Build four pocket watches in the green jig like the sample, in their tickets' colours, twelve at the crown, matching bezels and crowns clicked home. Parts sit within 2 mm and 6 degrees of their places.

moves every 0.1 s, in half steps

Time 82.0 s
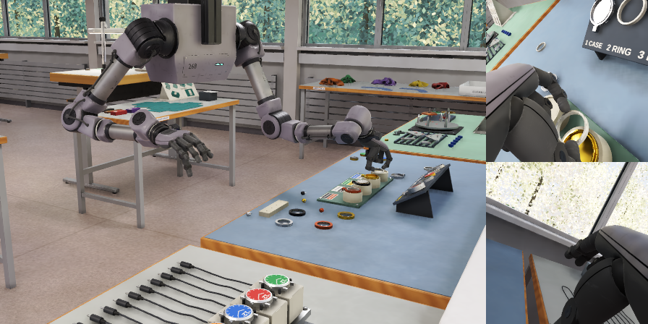C514 R470592612553578468548441435096t515488623i526605624m505606625r484606622l460602603e368574690 L620623717501600500422501437022t515480608i523430610m505456567r488459560l473462554e532588744

L458502496
L482500498
hold
hold
hold
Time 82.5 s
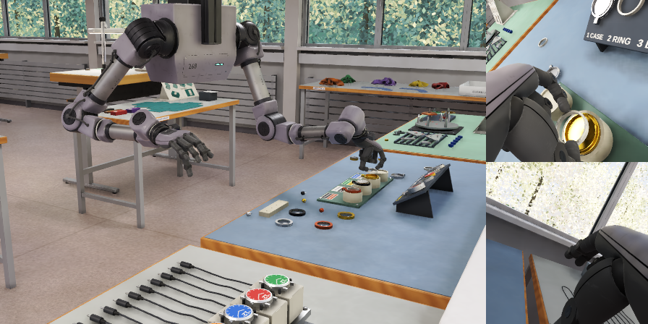C514 R471592612553578468548441435096t515488623i526605624m505606625r484606622l460602603e368574690 L615624717500600500422501437022t515480608i523430610m505456567r488459560l473462554e527590745

L502508500
L502514498
L500514498
L500512498
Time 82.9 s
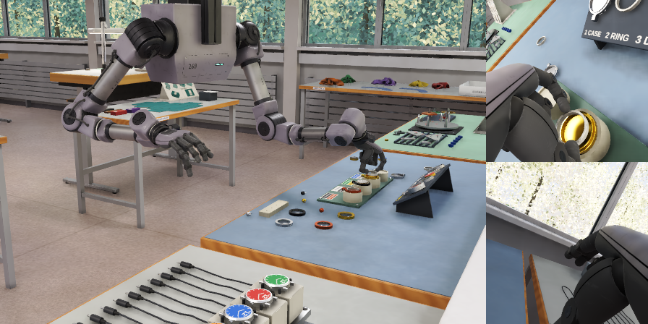C514 R471592612553578468548441435096t515488623i526605624m505606625r484606622l460602603e368574690 L615626716500600500422500437022t515480608i523430610m505456567r488459560l473462554e527590744

L500512500
L500510500
L500506500
L500504500
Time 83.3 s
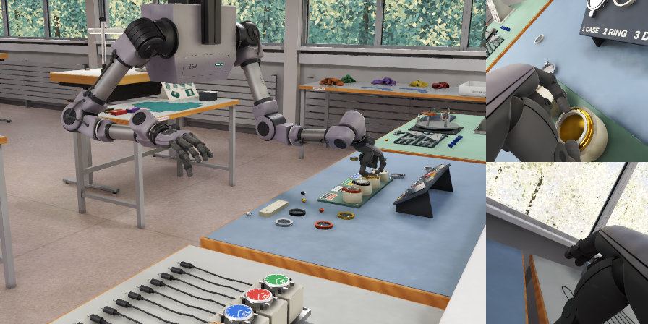C514 R471592612553578468548441435096t515488623i526605624m505606625r484606622l460602603e368574690 L615628716500600500422500437022t515480608i523430610m505456567r488459560l473462554e527590745

hold
hold
hold
Lt501498499i500502499
Lt499500500i500501500
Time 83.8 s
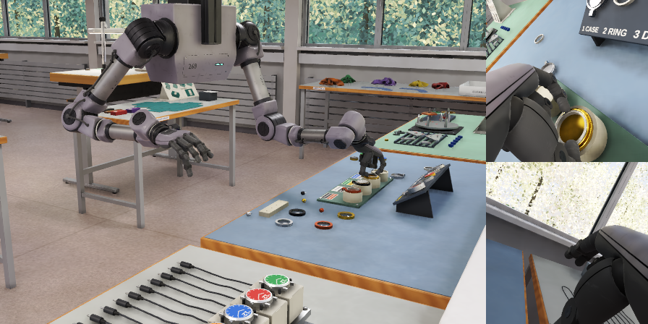C514 R471592612553578468548441435096t515488623i526605624m505606625r484606622l460602603e368574690 L615628716500600500422500437022t515480608i523430610m505456567r488459560l473462554e527590745

Lt500501500i500499500
hold
Lt500502500i500497500m500500501r500500501l500500501
Lt500505500i500494500m500500504r500501503l500501503
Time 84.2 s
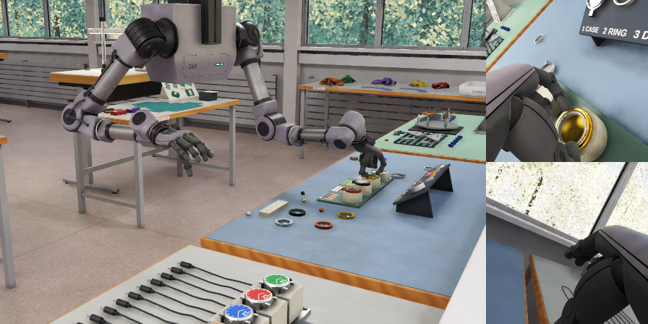C514 R471592612553578468548441435096t515488623i526605624m505606625r484606622l460602603e368574690 L615628716500600500422500437024t515481608i523428610m505456567r488459560l473462554e527590745

Lt500503500m500500505r500501505l500501504
Lm500500505
Lr500500503l500500502
Lm500500502
Ll500500501
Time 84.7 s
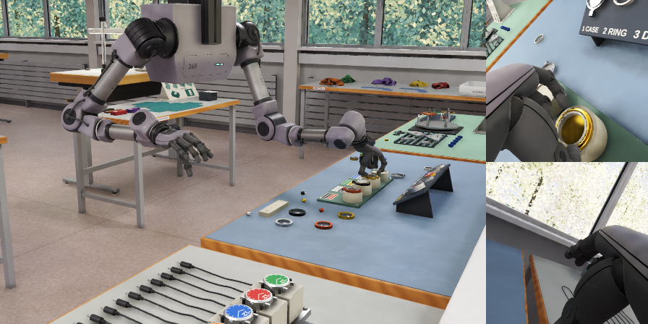C514 R471592612553578468548441435096t515488623i526605624m505606625r484606622l460602603e368574690 L615628716500600500422500437029t515484608i524423610m505456574r489460566l473463559e527590745

Lm500500501
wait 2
L500498500t500502502i500498502
L500494500t500504504i500496504
L500488500t500504504
L500486500500498500500i500498502
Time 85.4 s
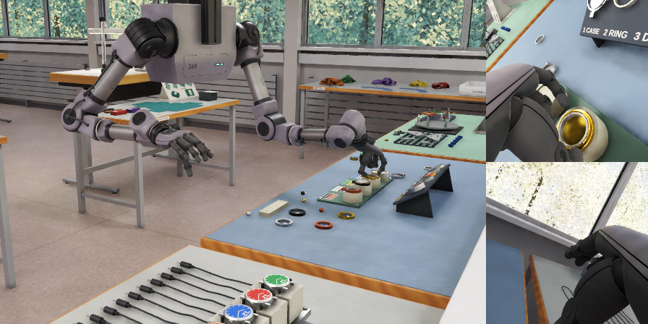C514 R471592612553578468548441435096t515488623i526605624m505606625r484606622l460602603e368574690 L615627716500600500422500437035t515488612i524420614m505456574r489460566l473463559e527590745

L500488500500494500500
L496488496500490500500
L493492491500476500500
L489498487500462502500
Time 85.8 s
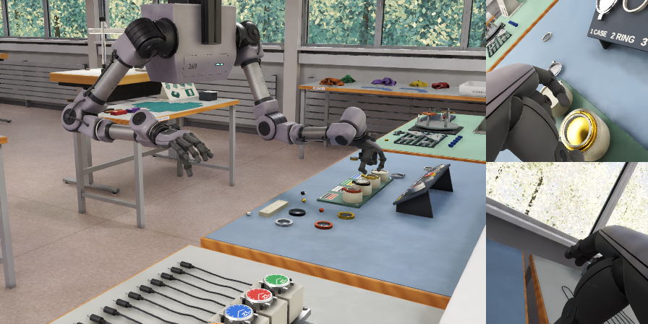C514 R471592612553578468548441435096t515488623i526605624m505606625r484606622l460602603e368574690 L614624716500600500427500432036t515488613i524419614m505456574r489460566l473463559e528589742

L484500482500446502500
L480500478500436500500
L482500480500438500500
L484500482500450500500
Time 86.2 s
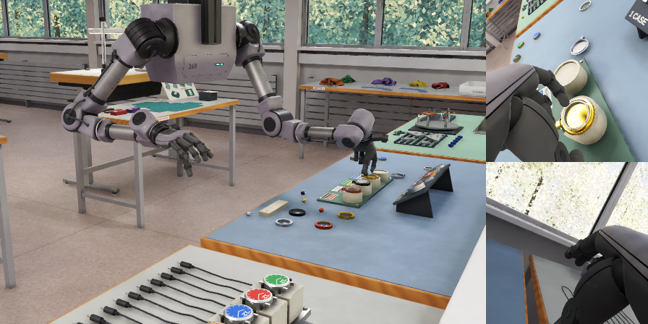C514 R471592612553578468548441435096t515488623i526605624m505606625r484606622l460602603e368574690 L610625711500600500465500406036t515488613i524419614m505456574r489460566l473463559e533583732

L489500489502464500500
L493500493502478500500
L496500498500490502500
hold
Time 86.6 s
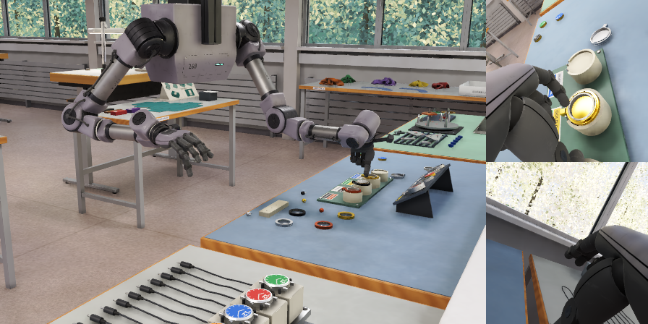C514 R471592612553578468548441435096t515488623i526605624m505606625r484606622l460602603e368574690 L609625710500600500484500401036t515488613i524419614m505456574r489460566l473463559e536580728

hold
hold
hold
B501500501
B507500509
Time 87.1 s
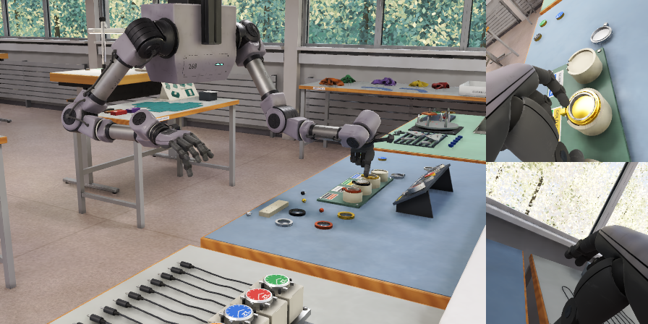C514 R471592612553578468548441435096t515488623i526605624m505606625r484606622l460602603e368574690 L609625710499600500484500401036t515488613i524419614m505456574r489460566l473463559e536580728

B518501523
B531501539
B542502552
B549503561
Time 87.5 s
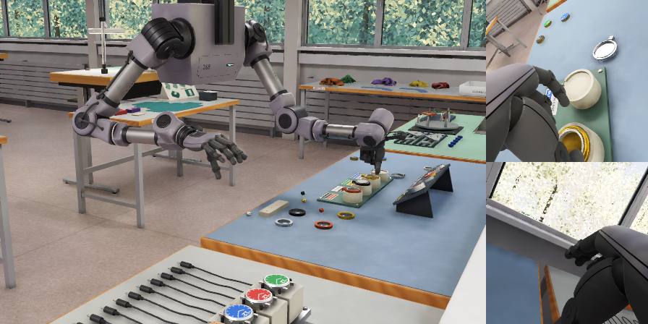C514 R497592606557578475556441442096t515488623i526605624m505606625r484606622l460602603e382574673 L621625721499600500497500400036t515488613i524419614m505456574r489460566l473463559e545580729

L502500500 B554503568
B554503568
B553503566
B547503560
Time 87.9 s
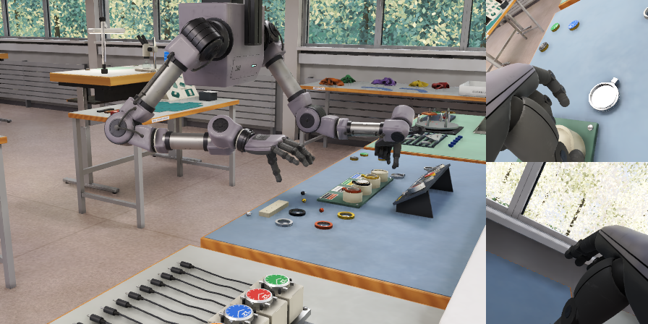C514 R535592602561578486565441453096t515488623i526605624m505606625r484606622l460602603e413574645 L637624738500600500515500401036t515488613i524419614m505456574r489460566l473463559e562580733

L498500502 B540502551
B528501536
B515501520
hold
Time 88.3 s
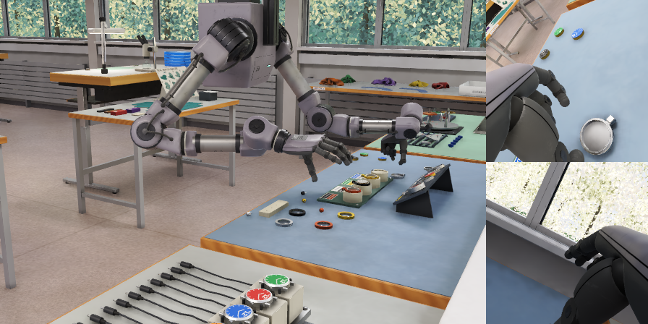C514 R561592604562578493570441461096t515488623i526605624m505606625r484606622l460602603e434574632 L646624751500600500526500404036t515488613i524419614m505456574r489460566l473463559e571580737

hold
hold
hold
hold
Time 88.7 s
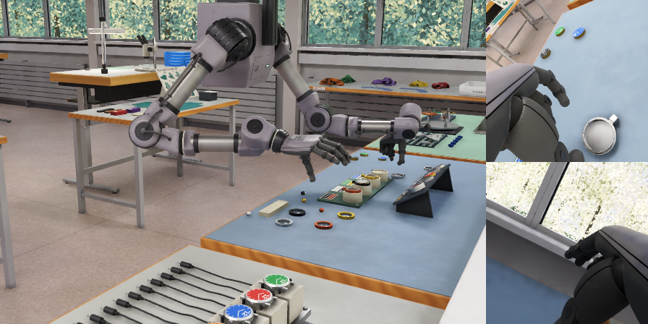C514 R560592605562578493570441460096t515488623i526605624m505606625r484606622l460602603e433574633 L644624751499600500526500404036t515488613i524419614m505456574r489460566l473463559e571580737

hold
hold
hold
L506522499500506500500
L512542499500514498500
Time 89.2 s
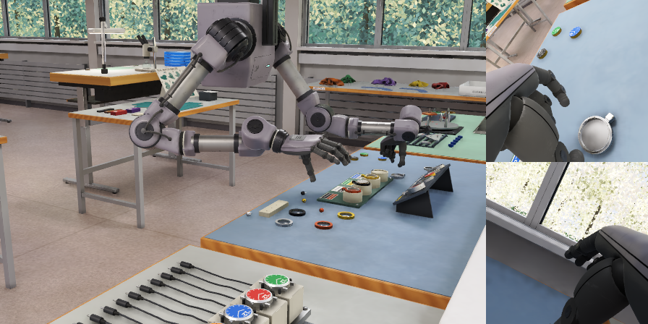C514 R560592605562578493570441460096t515488623i526605624m505606625r484606622l460602603e433574633 L645628751499600500523500403036t515488613i524419614m505456574r489460566l473463559e571580737

L514550499500516498500
L512548497500516500500
L508536499
L504522500
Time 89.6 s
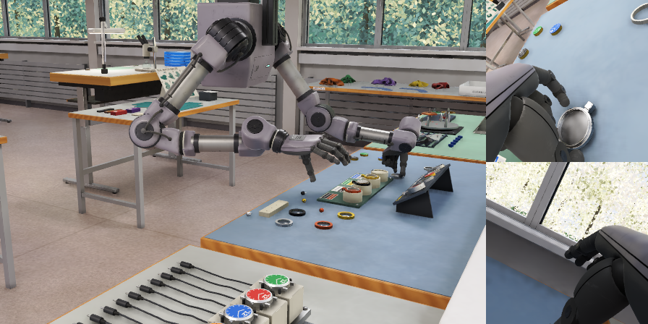C514 R560592604562578493570441460096t515488623i526605624m505606625r484606622l460602603e433574633 L648637750499600500515500401036t515488613i524419614m505456574r489460566l473463559e571580737

L500514500
L500508500
hold
hold
L500500500
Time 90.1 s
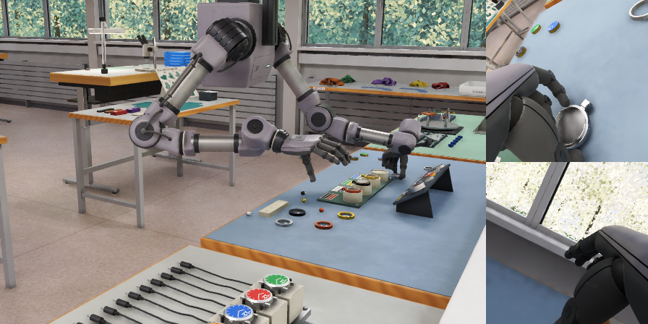C514 R560592604562578493570441460096t515488623i526605624m505606625r484606622l460602603e433574633 L648638750500600500515500401036t515488613i524419614m505456574r489460566l473463559e571580737

L500500500500502500500
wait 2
Lt501498498i500502498
Lt501495495i500505495
Li500505496
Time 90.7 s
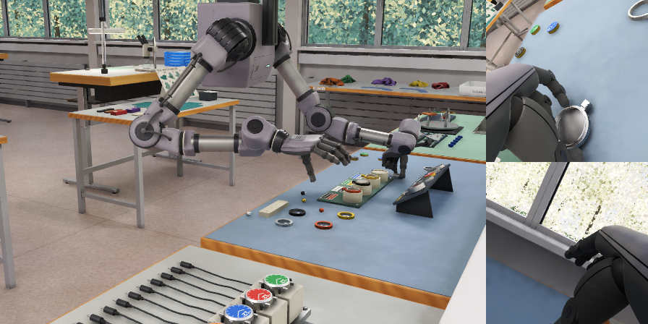C514 R560592604562578493570441460096t515488623i526605624m505606625r484606622l460602603e433574633 L648638750500600500514500401032t516486611i524422612m505456574r489460566l473463559e571580737

Lt500496498i500504498
Lt500496500i500504500
Lt500493500i500505500
Lt500496499i500503499
Lt500492498i499507497m500500497r500500498l500500498
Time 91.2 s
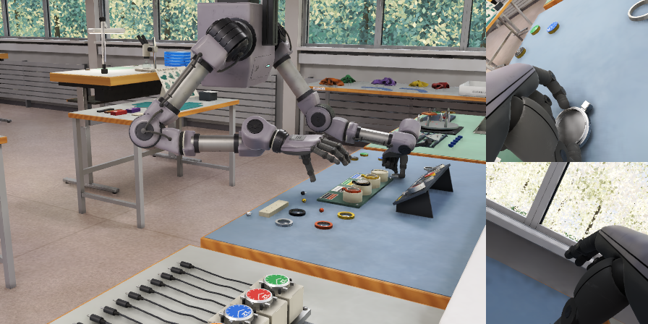C514 R560592604562578493570441460096t515488623i526605624m505606625r484606622l460602603e433574633 L648638750500600500514500401027t515482609i523424611m505456574r489460566l473463559e571580737

Lt501489497i499511495r500500497
Lm500500497r500500497l500500497
Lt501488497m500500497r500500497
Lm500500497r500500497l500500498
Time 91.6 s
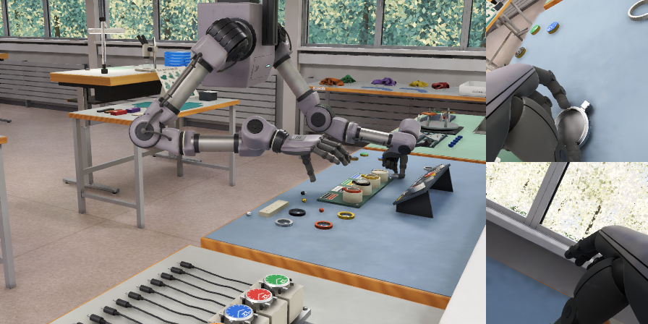C514 R560592604562578493570441460096t515488623i526605624m505606625r484606622l460602603e433574633 L648638750500600500514500401027t515482609i524424610m505456571r489460563l473463557e571580737

Lm500500497r500500497l500500498
hold
Lt502488497m500500497r500499497l500499498
hold
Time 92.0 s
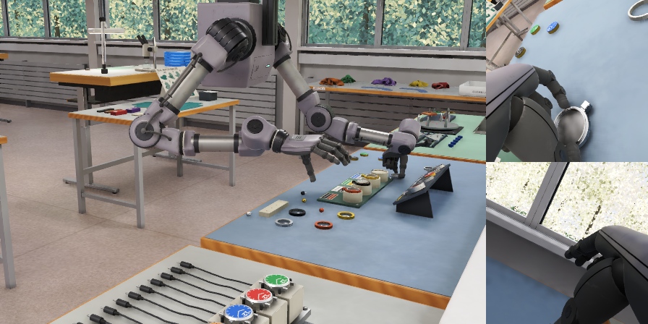C514 R560592604562578493570441460096t515488623i526605624m505606625r484606622l460602603e433574633 L648638750500600500514500401027t515482609i524424610m505456567r488459559l473462554e571580737

L500496500i499512496m500500497r500499498l500499498
L500490500
L500482500m500499498r500499499l500499498
L500472500
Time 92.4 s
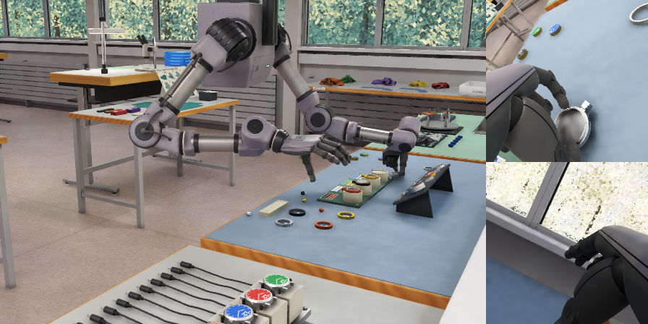C514 R560592604562578493570441460096t515488623i526605624m505606625r484606622l460602603e433574633 L648635750500600500514500401027t515482609i524424610m505455563r488458556l472461551e571580737

L498458500500506500500
L494450499500516500500
L488454499500532500500
L484464498500546500500
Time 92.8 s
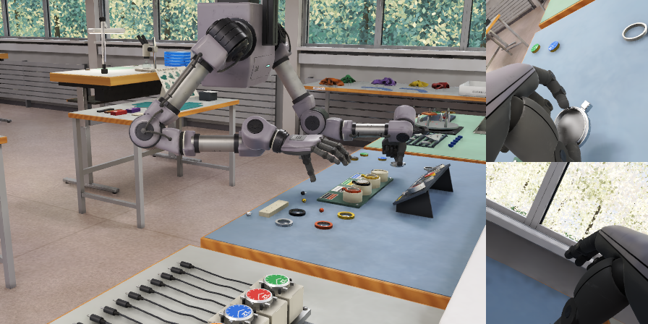C514 R560592604562578493570441460096t515488623i526605624m505606625r484606622l460602603e433574633 L646625750500600500496500400028t515482609i524424610m505455563r488458556l472461551e566583738

L480480498500556500500
L478494498500566500500
L476500500500570500500
L476500500500568500500
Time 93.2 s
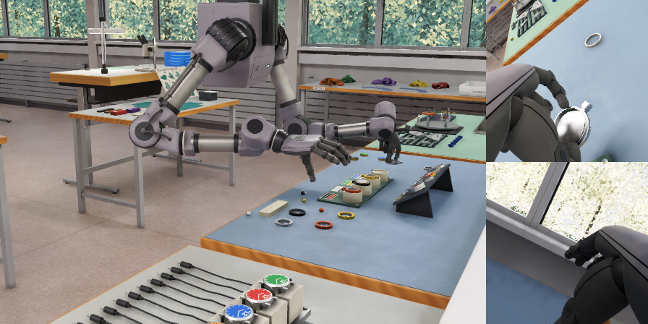C514 R560592604562578493570441460096t515488623i526605624m505606625r484606622l460602603e433574632 L642624750500600500454500411028t515482609i524424610m505455563r488458556l472461551e551591741

L478500498500568500500
L478500498500570500500
L478500500500568500500
L478500500500570500500
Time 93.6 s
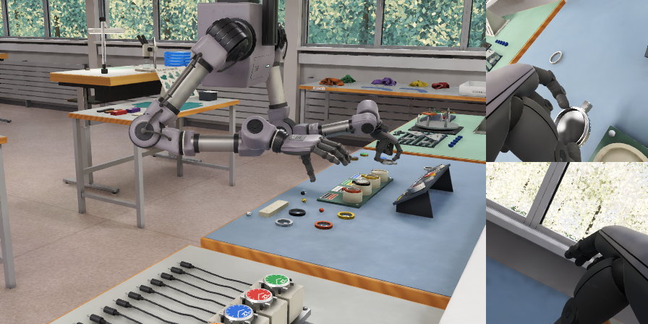C514 R560592604562578493570441460096t515488623i526605624m505606625r484606622l460602603e433574632 L636624749499600500413500451028t515482609i524424610m505455563r488458556l472461551e538595749

L478500498500570500500
L476500498498570500500
L476500498498568500500
L476500500498568500500
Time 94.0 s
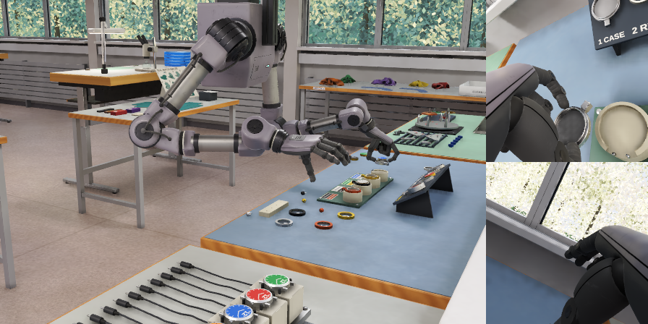C514 R560592604562578493570441460096t515488623i526605624m505606625r484606622l460602603e433574632 L631624749500600500400500501028t515482609i524424610m505455563r488458556l472461551e530595762

L478500500498570500500
L478502500500570502500
L478502498500572502500
L478500498498570502500
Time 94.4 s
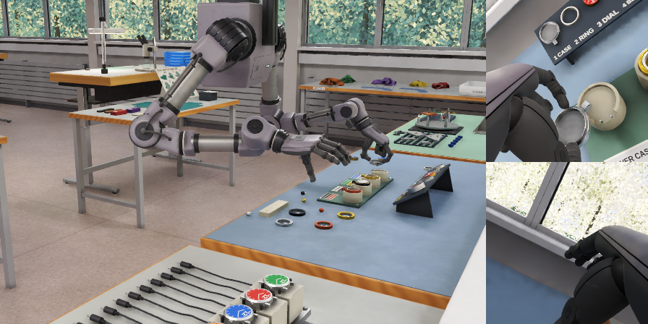C514 R560592604562578493570441460096t515488623i526605624m505606625r484606622l460602603e433574632 L626624748500600501414500552028t515482609i524424610m505455563r488458556l472461551e529592781

L478500500498568502500
L478500500500568502500
L478500500500570502500
L478500500498568502500
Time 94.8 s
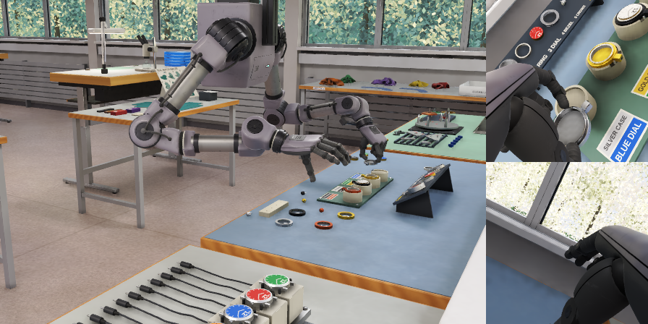C514 R560592604562578493570441460096t515488623i526605624m505606625r484606622l460602603e433574632 L621624748501600501451499587028t515482609i524424610m505455563r488458556l472461551e535585796

L478502502498570502500
L478500502500570502500
L480500500500568502500
L480500498500566502500
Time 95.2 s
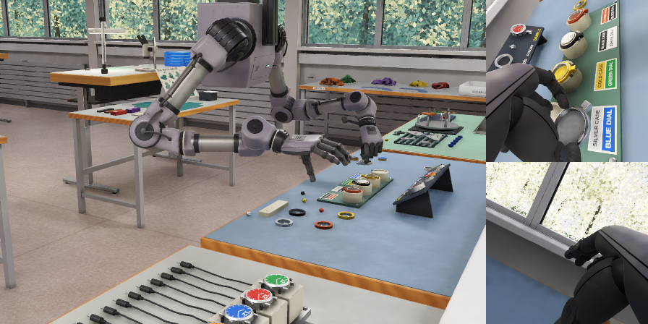C514 R560592605562578493570441460096t515488623i526605624m505606625r484606622l460602603e433574633 L617624748501600500495500600028t515482609i524424610m505455563r488458556l472461551e542582799

L482500500500560502500
L486500501502548502500
L490500501502534502500
L494500499502520502500t503488497r500499500l500499500
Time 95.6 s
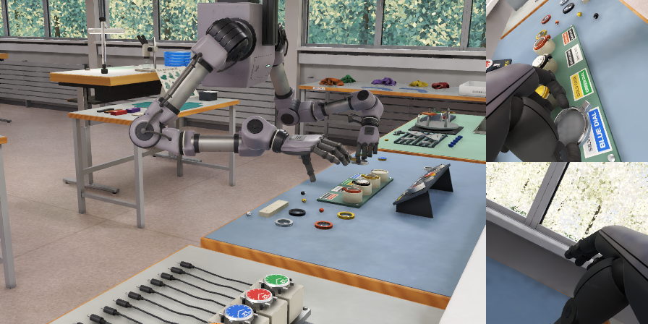C514 R560592604562578493570441460096t515488623i526605624m505606625r484606622l460602603e433574633 L613624747501600500531500595028t515482609i524424610m505455563r488458556l472461551e548583793

L498500500500510502500
hold
L500500502
hold
hold
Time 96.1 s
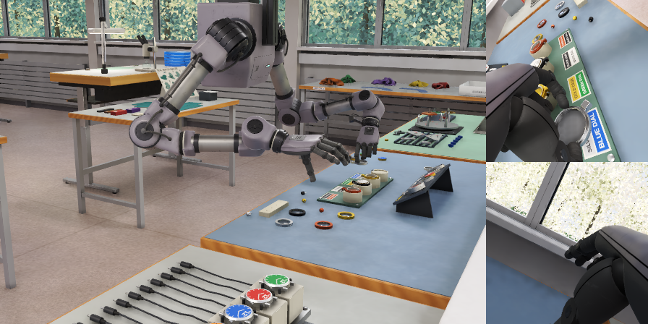C514 R560592604562578493570441460096t515488623i526605624m505606625r484606622l460602603e433574633 L613624747500600500536500593028t517482609i524424610m505455563r488457556l472460551e548583792

hold
B500503495
B501510481
B503519463
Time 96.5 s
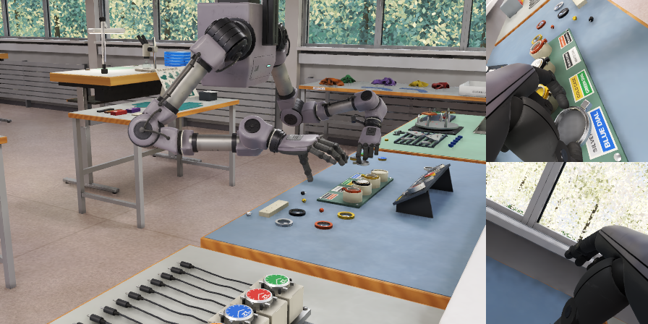C514 R558592604562578492570441459096t515488623i526605624m505606625r484606622l460602603e432574636 L614624746500600500538500593028t517482609i524424610m505455563r488457556l472460551e551583792

B505526450
B505530445
B504527450
B503520462
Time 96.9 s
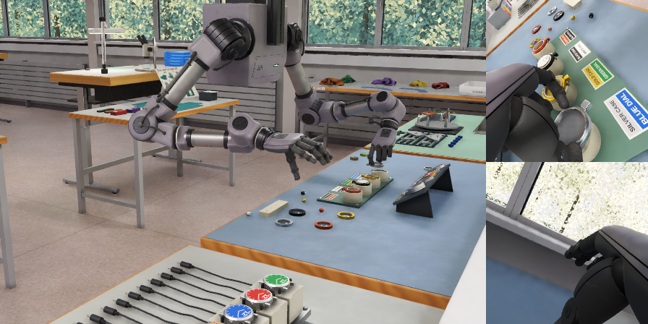C514 R547592607559578482562441448096t515488623i526605624m505606625r484606622l460602603e429574656 L627624738500600500553500585028t517482609i524424610m505455563r488457556l472460551e570583793

B502509481
hold
hold
hold
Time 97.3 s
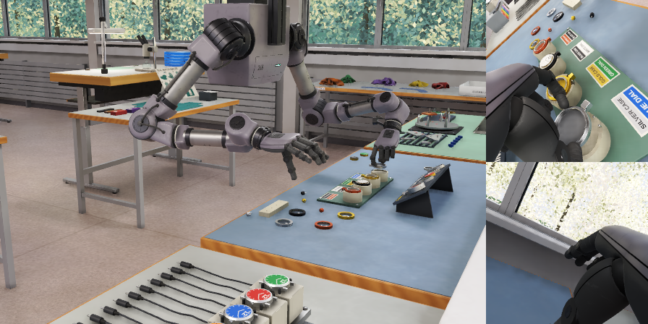C514 R546592607559578480561441447096t515488623i526605624m505606625r484606622l460602603e428574661 L627624736500600500554500584028t517482609i524424610m505455563r488457556l472460551e574583793

hold
hold
hold
L502508500500502500500
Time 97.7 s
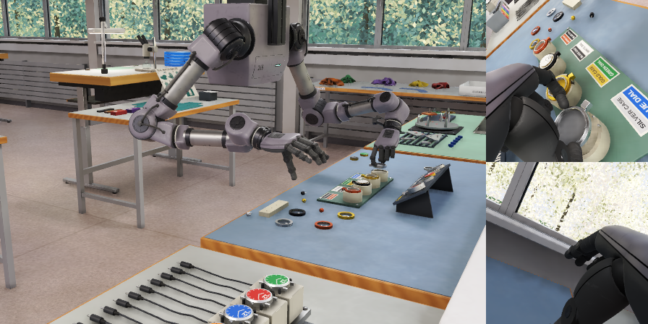C514 R546592607559578481561441447096t515488623i526605624m505606625r484606622l460602603e428574661 L628624736500600500554500584028t517482609i524424610m505455563r488457556l472460551e574583793

L502516498500506500500
L502516496t500488497
L500512498
L500510502
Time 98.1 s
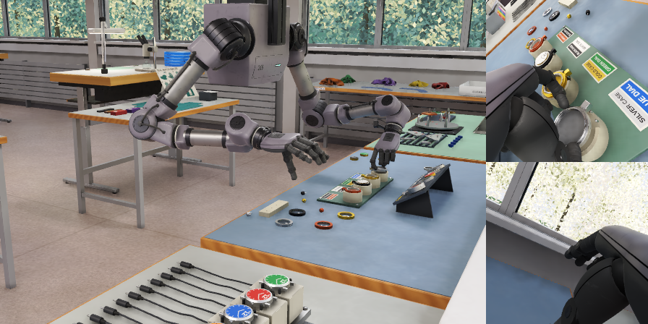C514 R546592607559578480561441447096t515488623i526605624m505606625r484606622l460602603e428574661 L628627735500600500556500583028t516482609i524424610m505455563r488457556l472460551e574585790

L500510502
L500508500
hold
L500502500
hold
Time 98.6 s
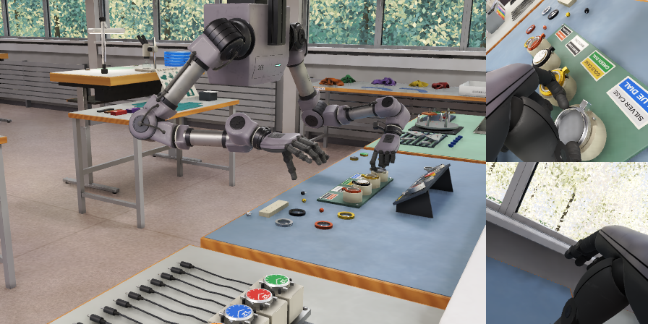C514 R546592607559578481561441447096t515488623i526605624m505606625r484606622l460602603e428574661 L628628736500600500556500583026t516481609i523425610m505455563r488457556l472460551e573585790

hold
Lt501495499i500505499
Lt500500499i500501500
Lt500501500i500499500
Lt500501500
Lt500502500i500498500
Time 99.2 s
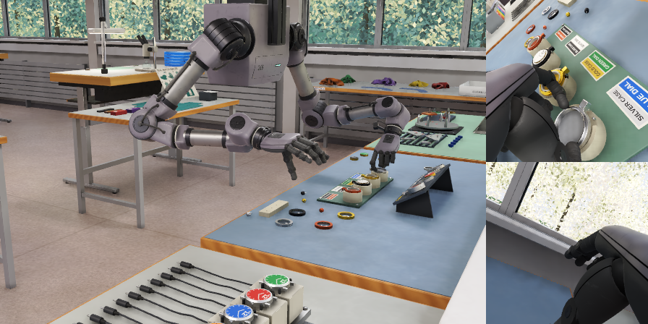C514 R546592607559578481561441447096t515488623i526605624m505606625r484606622l460602603e428574661 L628629736500600500556500583027t516482608i524424610m505455563r488457556l472460551e573585789

Li500498500
Lt500506505i500495505m500500501
Lm500501505r500502504l500501504
Lm500500506r500503507l501503505
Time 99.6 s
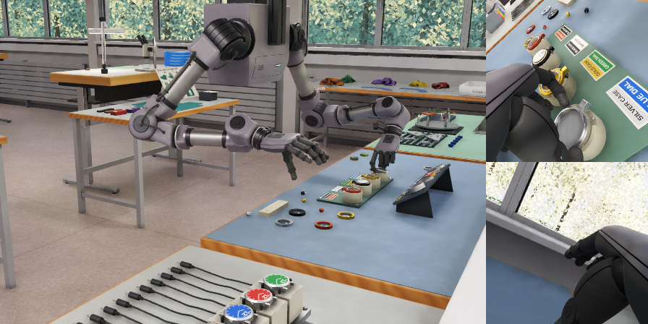C514 R546592607559578481561441447096t515488623i526605624m505606625r484606622l460602603e428574661 L628629736500600500556500583033t515486611i524420613m505455564r488457556l472460551e573585790

Lm500500506r500503507l501502506
Lm500500506r500501505l500501504
Lm500501505r500500503l500500503
hold
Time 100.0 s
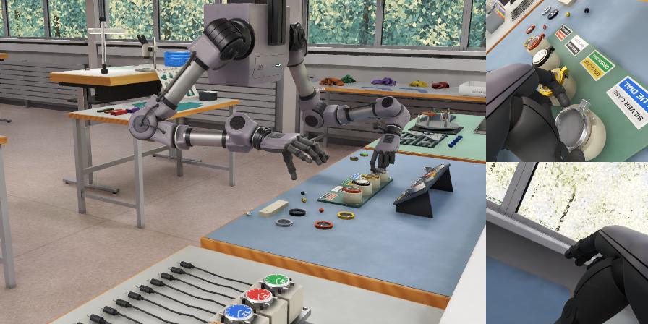C514 R546592607559578481561441447096t515488623i526605624m505606625r484606622l460602603e428574661 L628629736500600500556500583035t515488613i524419615m505456573r489460565l473462558e573585789

Lr500500501
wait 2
L500498500t500497495i500503495
L500494500t500499500i500502500
L500490500t500496499i500504499m500500498r500500498l500500499
